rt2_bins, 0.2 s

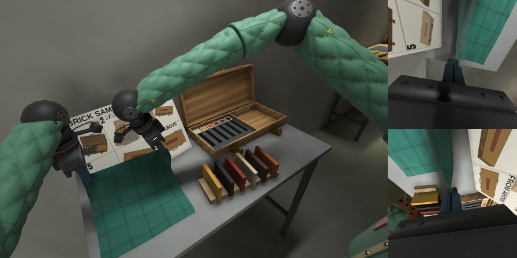R 713 201 148, -4 -34 -94, 99 -13 0, 2. L 744 437 159, -1 -9 -100, -99 14 0, 2. Camera 242 434 577, 65 -52 -56, -65 -76 -5

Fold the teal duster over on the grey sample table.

0 129 128 128 128 128 128 254 128 128 128 128 128 128 255
